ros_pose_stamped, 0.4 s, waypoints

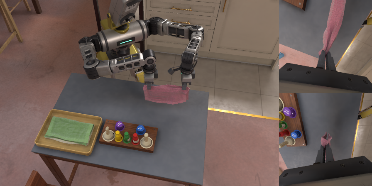R 441 0 190, 5 -3 -100, -90 44 -5, 5. L 524 171 190, 4 -2 -100, -90 44 -5, 6. Base. Camera 1304 -404 1300, -59 23 -77, 40 91 -3
right_pose: {position: {x: 0.4406, y: -0.0004, z: 0.1900}, orientation: {x: -0.529, y: 0.848, z: -0.023, w: 0.012}}
right_gripper: {position: 0.0046}
left_pose: {position: {x: 0.5243, y: 0.1712, z: 0.1903}, orientation: {x: -0.530, y: 0.848, z: -0.020, w: 0.012}}
left_gripper: {position: 0.0056}
base: {forward: 0.0000, left: 0.0000, turn_left: 0.000}

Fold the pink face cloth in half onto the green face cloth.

right_pose: {position: {x: 0.4306, y: -0.0512, z: 0.1942}, orientation: {x: -0.585, y: 0.810, z: -0.033, w: 0.023}}
right_gripper: {position: 0.0044}
left_pose: {position: {x: 0.4910, y: 0.1299, z: 0.1938}, orientation: {x: -0.585, y: 0.810, z: -0.031, w: 0.025}}
left_gripper: {position: 0.0050}
